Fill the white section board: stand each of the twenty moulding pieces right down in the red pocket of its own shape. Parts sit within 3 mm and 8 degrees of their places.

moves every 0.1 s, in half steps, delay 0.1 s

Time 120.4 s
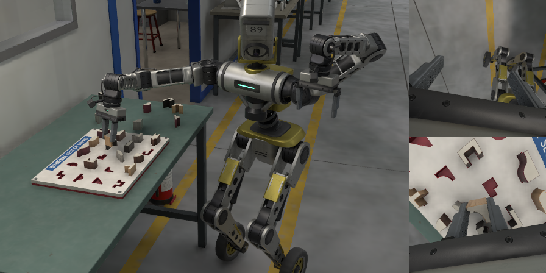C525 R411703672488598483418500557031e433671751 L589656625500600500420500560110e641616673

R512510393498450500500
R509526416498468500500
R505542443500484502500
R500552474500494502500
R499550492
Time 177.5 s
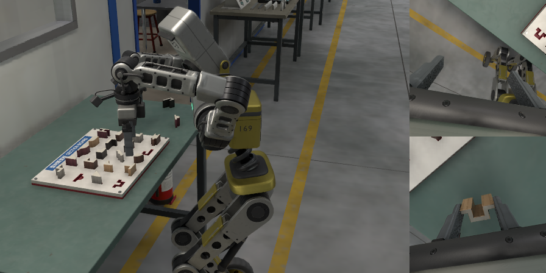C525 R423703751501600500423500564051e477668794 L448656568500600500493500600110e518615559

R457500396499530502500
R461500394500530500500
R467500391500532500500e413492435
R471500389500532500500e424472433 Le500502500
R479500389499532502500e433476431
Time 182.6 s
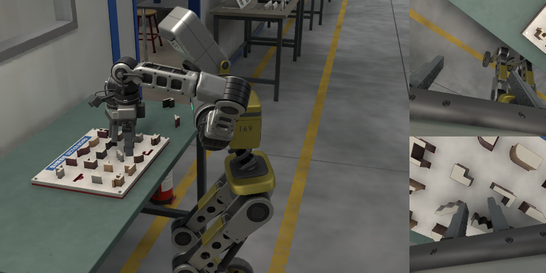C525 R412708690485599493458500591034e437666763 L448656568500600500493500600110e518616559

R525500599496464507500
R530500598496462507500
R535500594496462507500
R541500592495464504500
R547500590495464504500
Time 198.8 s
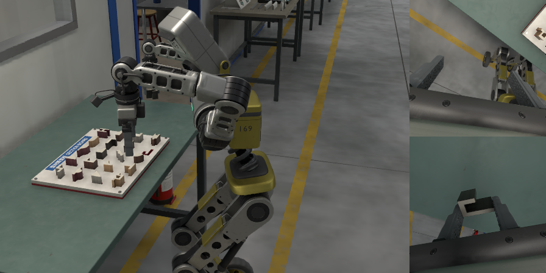C525 R437703797500600501403500474049e507665798 L448656568500600500493500600110e518616559

R449500406500558500500
R454500402499558502500
R460500399499558502500
R466500397497558501500
R474500396498558499500
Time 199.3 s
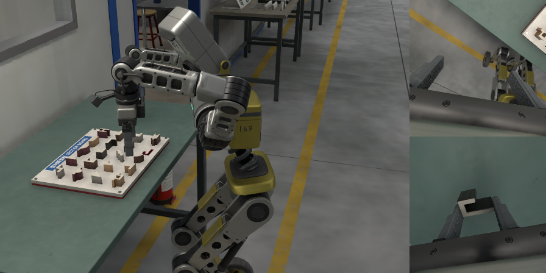C525 R423703772500600501403500526049e489666797 L448656568500600500493500600110e518616559

R480500394500558500500e429496481 Le500500500
R488498393500558500500e431494477
R495498392499558502500e433492471
R505502392500558500500
R511500393498558499500
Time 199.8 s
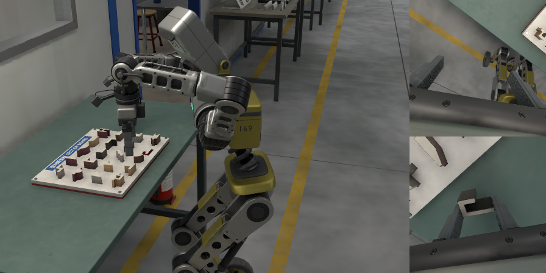C525 R419703740500600501433499575049e466665789 L448656568500600500493500600110e518616559

R520498394497558501500
R526500396499558502500
R535500397500558500500
R543500399498558499500
R552500405498558499500e443482440
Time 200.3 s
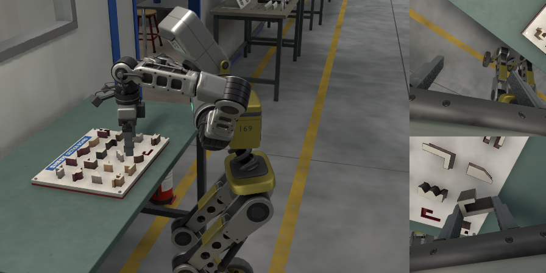C525 R425703715500600501475499597049e451664780 L448656568500600500493500600110e518616559

R557502411500558500500e448476440
R566506416500552500500e450484437
R567512424497544501500e457490434
R556528443498530499500
R539542465498516499500
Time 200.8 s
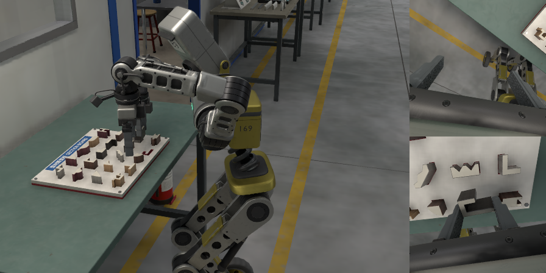C525 R441704691500600500522500598049e437660763 L448656568500600500493500600110e518616559

R520548484
R506546494
R500538500500500500500
R499526502
R499520502
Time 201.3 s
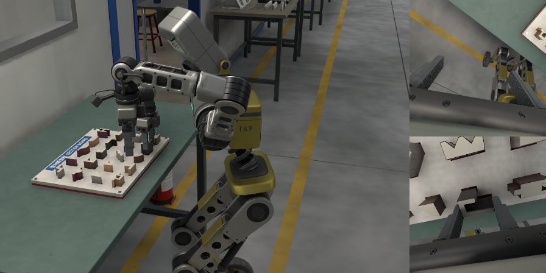C525 R446716687500600500529500596049e434665758 L448656568500600500493500600110e518616559

R500518500
R500512500
hold
R500502500
hold
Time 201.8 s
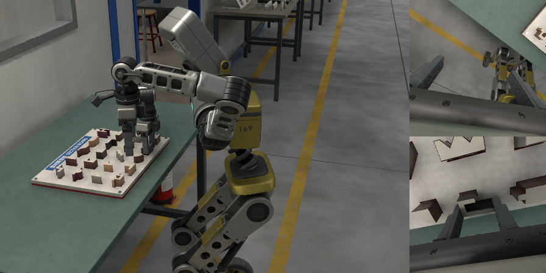C525 R446719687500600500529500596049e434667758 L448656568500600500493500600110e518616559

R500502500500500500510
R500502500500500500509
hold
hold
R500496500
R500476500
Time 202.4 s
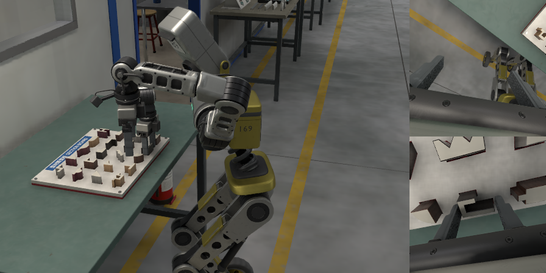C525 R446720687500600500529500596058e434667758 L448656568500600500493500600110e518616559

R498454499
R497432493
R494420484
R489422462
R487434439501500498540
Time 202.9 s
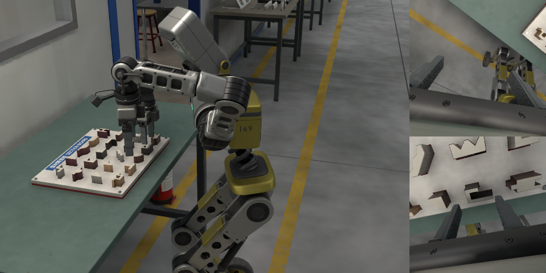C525 R445706685500600500529500596058e434660756 L448656568500600500493500600110e518616559

R489456417501500498540
R494474406500500500540
R503490402499500502519
R511498405e492480405
R518502416
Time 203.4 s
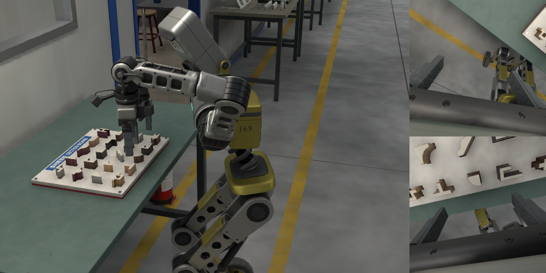C525 R444695664500600500529500596110e428652733 L448656568500600500493500600110e518616559

R518500431
R517500451500500500500
R513500468
R505500484
R500500496
